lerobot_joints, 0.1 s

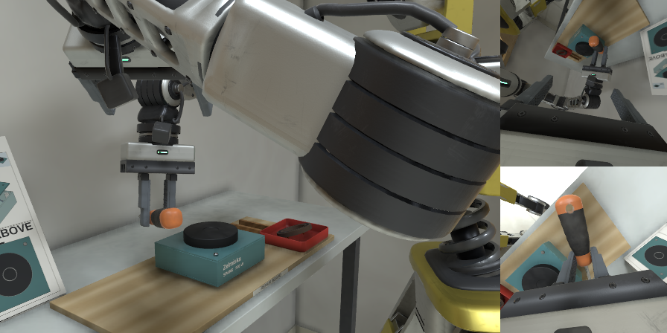R joints 100 9 -103 80 -72 69 -57, 459 56 145, -1 22 -98, 82 56 12, 26. L joints 85 69 -60 102 135 -83 -49, 400 203 338, 0 -78 -62, 100 1 0, 110. Torso joints 409. Base. Camera 220 721 368, 13 -97 -19, -99 -13 0
{"right_j1.pos": 100.4, "right_j2.pos": 8.8, "right_j3.pos": -103.1, "right_j4.pos": 80.4, "right_j5.pos": -72.5, "right_j6.pos": 69.2, "right_j7.pos": -57.1, "right_grip.pos": 24, "left_j1.pos": 85.4, "left_j2.pos": 69.0, "left_j3.pos": -59.7, "left_j4.pos": 102.3, "left_j5.pos": 134.9, "left_j6.pos": -82.7, "left_j7.pos": -48.6, "left_grip.pos": 100, "t1.pos": 408.7, "forward.pos": 0.0, "left.pos": 0.0, "turn_left.pos": 0.0}

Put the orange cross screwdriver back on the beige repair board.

{"right_j1.pos": 97.2, "right_j2.pos": -4.2, "right_j3.pos": -105.3, "right_j4.pos": 64.1, "right_j5.pos": -74.2, "right_j6.pos": 74.2, "right_j7.pos": -70.8, "right_grip.pos": 10, "left_j1.pos": 85.8, "left_j2.pos": 71.4, "left_j3.pos": -59.1, "left_j4.pos": 97.9, "left_j5.pos": 136.6, "left_j6.pos": -88.0, "left_j7.pos": -52.5, "left_grip.pos": 100, "t1.pos": 409.9, "forward.pos": 0.0, "left.pos": 0.0, "turn_left.pos": 0.0}
